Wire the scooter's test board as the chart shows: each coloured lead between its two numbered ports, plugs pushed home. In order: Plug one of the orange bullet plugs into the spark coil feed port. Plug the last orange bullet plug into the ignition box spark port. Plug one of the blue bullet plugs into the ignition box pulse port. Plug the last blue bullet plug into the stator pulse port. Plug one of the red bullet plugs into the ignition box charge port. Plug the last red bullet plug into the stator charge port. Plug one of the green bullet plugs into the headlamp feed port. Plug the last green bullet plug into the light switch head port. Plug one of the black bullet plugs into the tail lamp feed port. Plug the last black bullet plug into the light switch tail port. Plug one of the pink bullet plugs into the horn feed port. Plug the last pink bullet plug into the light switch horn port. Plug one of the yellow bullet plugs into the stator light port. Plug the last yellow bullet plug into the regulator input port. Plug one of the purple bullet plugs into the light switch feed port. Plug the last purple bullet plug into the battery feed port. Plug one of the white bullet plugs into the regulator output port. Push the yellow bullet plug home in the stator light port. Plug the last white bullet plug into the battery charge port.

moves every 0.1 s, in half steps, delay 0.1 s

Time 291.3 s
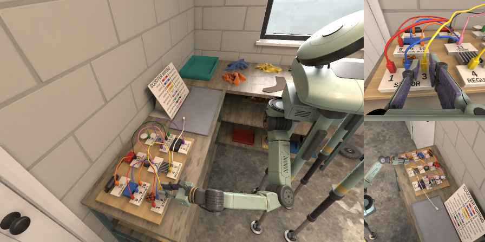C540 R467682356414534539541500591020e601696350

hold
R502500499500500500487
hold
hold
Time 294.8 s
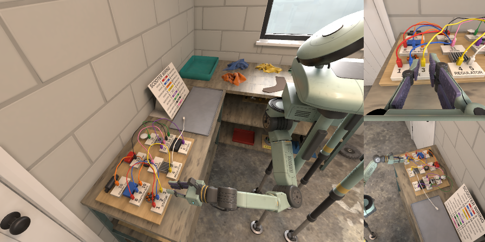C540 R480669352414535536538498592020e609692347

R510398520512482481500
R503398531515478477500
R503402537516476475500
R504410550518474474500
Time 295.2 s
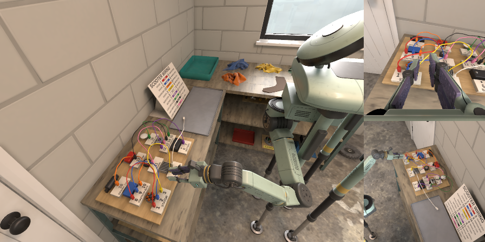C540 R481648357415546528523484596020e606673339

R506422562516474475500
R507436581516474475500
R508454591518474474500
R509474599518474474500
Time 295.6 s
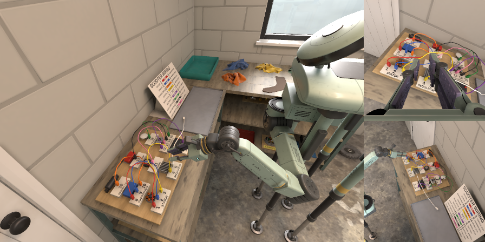C540 R483635373421558519501470595020e600653336

R509486603518474474500
R510496607518474474500
R510500607518474474500
R511500609518474474500
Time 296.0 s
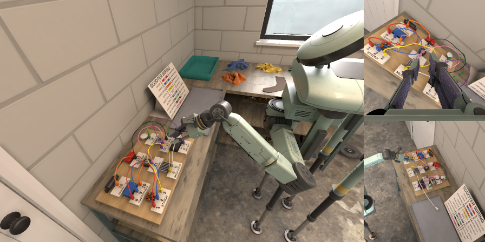C540 R484633391428568513480462590020e592641338

R510500607518474474500
R510500607518474474500
R510502607516474475500
R511502609516474475500
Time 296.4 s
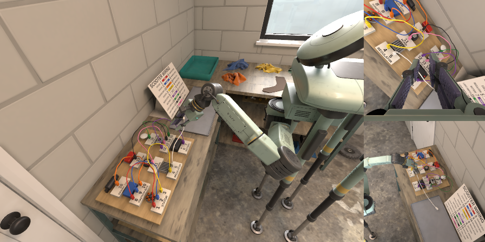C540 R487633416441580509454457577020e575623348

R512502607518474474500
R511500605518474474500
R510502607518474474500
R510506607516474475500e435474573
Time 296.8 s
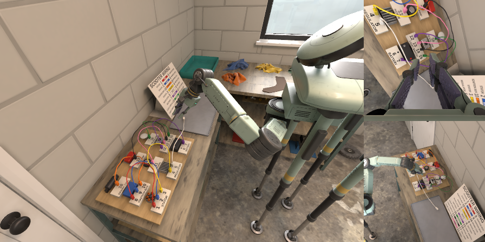C540 R489634438455589510433459561020e561613362

R510512607518474474500
R510522603518476474500
R509532599518476474500
R509548593517474477500
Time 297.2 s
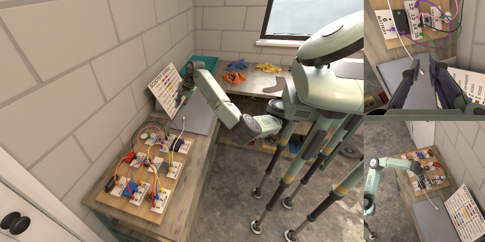C540 R491638460470594514416467543020e549611376

R507560589517474477500
R508570578519476476500
R507578572518474474500
R507584564518474474500
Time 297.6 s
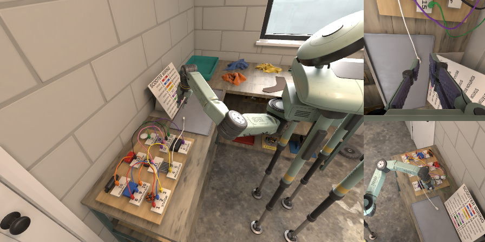C540 R492652477484596521405479522020e541616386

R506586562519474476500e467562521
R506588557517476477500
R505584554516478479500
R504570545512484485500
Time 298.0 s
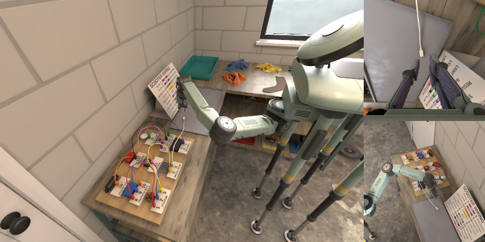C540 R493668488495596529400493506020e536625389

R505556537509488490500
R503538525504494494500
R501524515
R500510506
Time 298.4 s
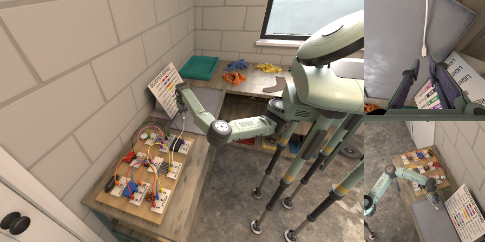C540 R494679495499594534400500498020e533633393

hold
hold
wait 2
R500512500
R500526500
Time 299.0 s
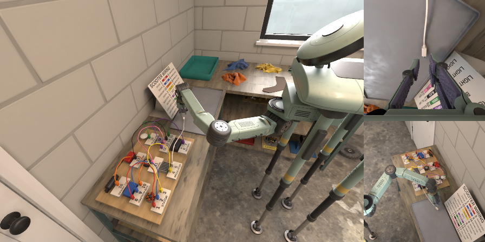C540 R494680495499594534400499498020e533634393

R499540498502502499500
R497544499
R499542498
R500530500
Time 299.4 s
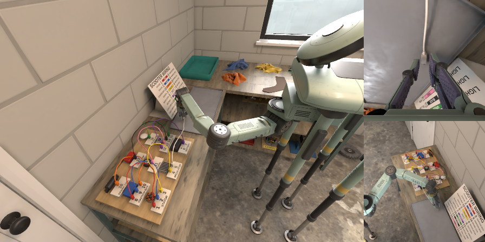C540 R494688495499594535400500499020e532638392

R500520500
R500512500
R500506500
hold
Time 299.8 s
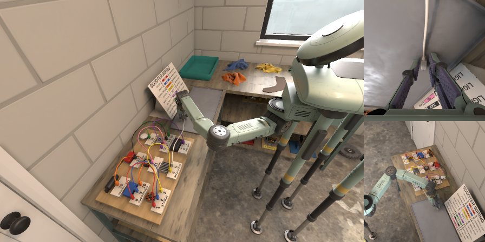C540 R494691495499594535400500499020e532640392

hold
R500500500500500500487
hold
hold
hold
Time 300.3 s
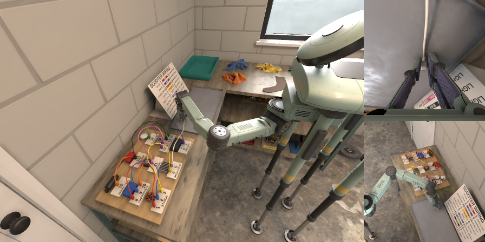C540 R494691495499594535400500499013e532640392

hold
hold
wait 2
R500486496498502501500
R499472492497504503500
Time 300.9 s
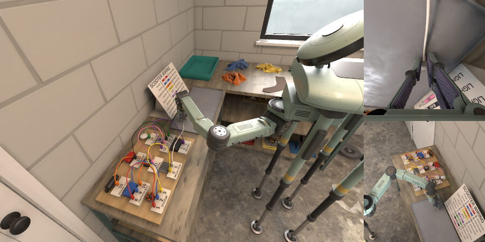C540 R494691495499594534400500499012e532639392

R498450484495510510500
R500438477493516515500
R500430472491522521500
R502430470489524523500
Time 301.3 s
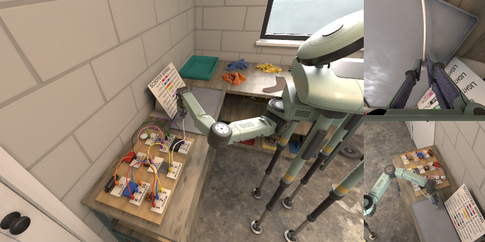C540 R494680491494595531401491508012e534631390

R501432468488526526500e517460483
R500434466488526526500
R503436467488526526500
R502436465488526526500
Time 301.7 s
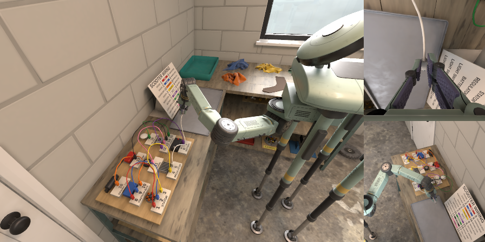C540 R494668485484595526406477525012e537625386

R503434463488528526500
R503436463488526526500
R501438463488526526500
R503436463488528526500
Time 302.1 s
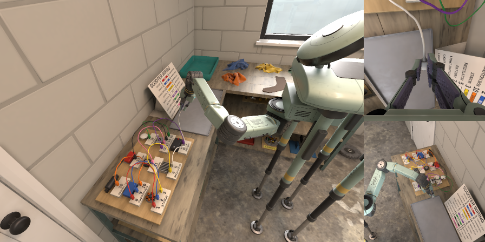C540 R495655478471593523418463544012e543617381

R504440458488526526500
R503444456488526526500
R503446452488526526500
R503450445486526526500
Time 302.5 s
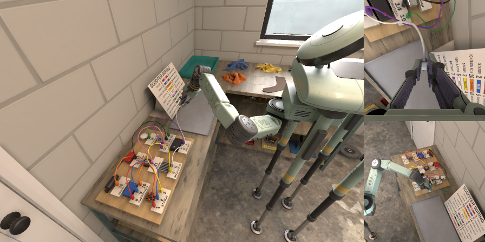C540 R495642469458588522436454562012e550613374

R504458441486526526500
R505464438488528526500
R505470434490528525500
R504478430488526526500
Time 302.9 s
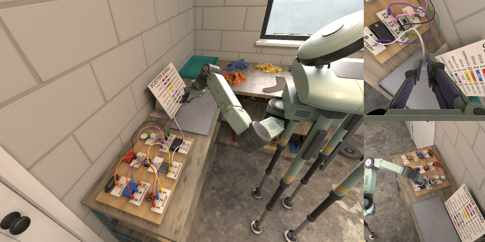C540 R496633458446581524459450576012e559614363

R503486428488526526500
R503492428488526526500
R505498428488526526500e552574444
R505502428488526526500e556578449
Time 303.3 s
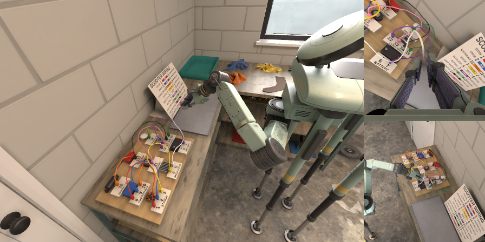C540 R497629443437572529484451586012e570624351

R505510428488526526500e563586451
R505516428488526526500
R505526434490526525500
R504536437488526526500
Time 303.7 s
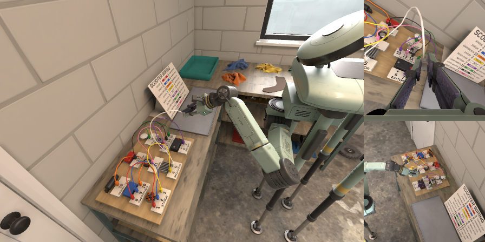C540 R499631426430560537513459590012e586646340

R503548445488526526500
R503558456488526526500
R502566470488526526500
R502572478488528526500
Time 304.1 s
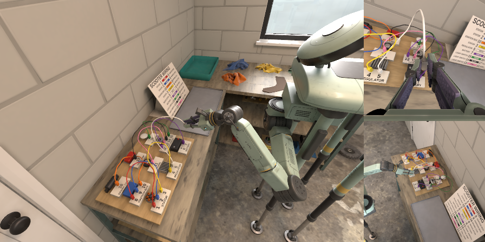C540 R499642416427550546536471589012e598669339

R501574485488528526500
R500576494488526526500
R498578501488524526500
R495578504488524524500
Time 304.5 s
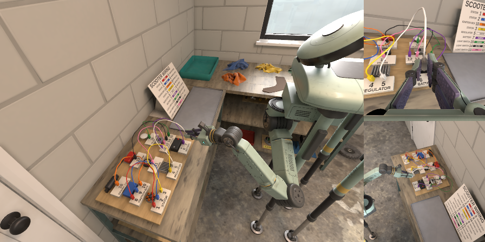C540 R500657413428541556556486581012e606692347

R487576511490520519500
R479572518493514511500
R473560525496506506500
R470544528
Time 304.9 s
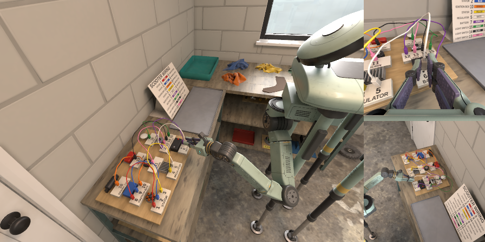C540 R496672416431536563567498574012e608704354

R474524522
R482510515500500500500
R492502507
hold
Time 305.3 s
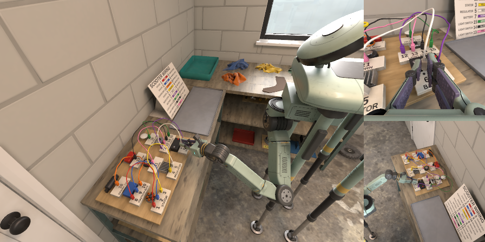C540 R492677420431536563567499574012e605704356

R500500500
hold
R500502500
R501508497503500501500
R501516497
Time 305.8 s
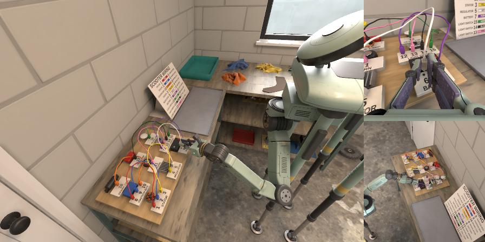C540 R492677420431535563567499574012e606705356

R501520497
R502520499
R500522500
R500524500
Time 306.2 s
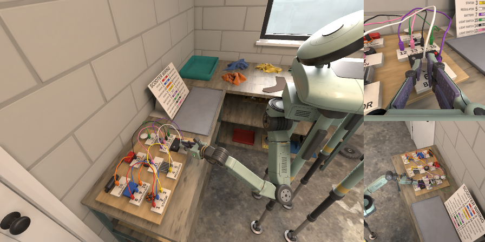C540 R492681420430534563567499574012e608708359

R498530501
R498532501
R497528503
R497518503
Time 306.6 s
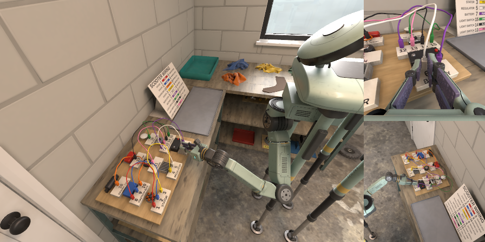C540 R492683420430532564567499574012e610711361

R497508503
R499498503
R499496503
hold
